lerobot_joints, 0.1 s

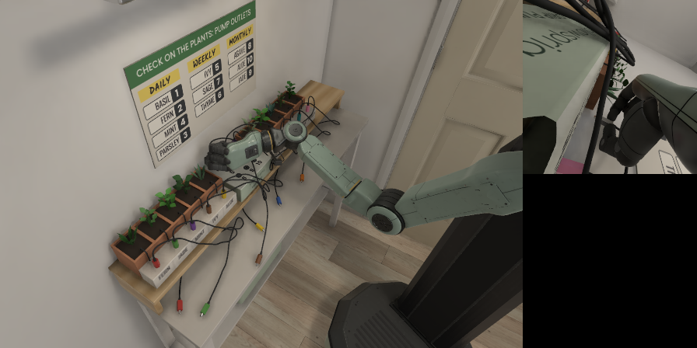R joints 75 27 83 72 -60 -141, 447 -655 204, 54 -82 -19, 84 53 13, 0, tips 22 42 128, 25 67 131, 8 55 76, -14 52 67. Torso joints 580. Base. Camera 733 48 884, -39 -57 -72, -83 56 0
{"j1.pos": 75.5, "j2.pos": 27.4, "j3.pos": 82.6, "j4.pos": 72.3, "j5.pos": -60.0, "j6.pos": -141.3, "grip.pos": 0, "thumb_x.pos": 22.4, "thumb_y.pos": 41.7, "thumb_z.pos": 128.5, "index_x.pos": 25.0, "index_y.pos": 66.9, "index_z.pos": 131.2, "middle_x.pos": 8.0, "middle_y.pos": 54.6, "middle_z.pos": 75.7, "ring_x.pos": -13.6, "ring_y.pos": 52.4, "ring_z.pos": 67.3, "t1.pos": 579.6, "forward.pos": 0.0, "left.pos": 0.0, "turn_left.pos": 0.0}

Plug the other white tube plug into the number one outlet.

{"j1.pos": 75.4, "j2.pos": 26.8, "j3.pos": 80.7, "j4.pos": 74.4, "j5.pos": -59.0, "j6.pos": -144.1, "grip.pos": 0, "thumb_x.pos": 22.7, "thumb_y.pos": 50.0, "thumb_z.pos": 125.1, "index_x.pos": 26.5, "index_y.pos": 58.0, "index_z.pos": 126.1, "middle_x.pos": 8.0, "middle_y.pos": 54.5, "middle_z.pos": 75.8, "ring_x.pos": -13.6, "ring_y.pos": 52.4, "ring_z.pos": 67.4, "t1.pos": 579.6, "forward.pos": 0.0, "left.pos": 0.0, "turn_left.pos": 0.0}
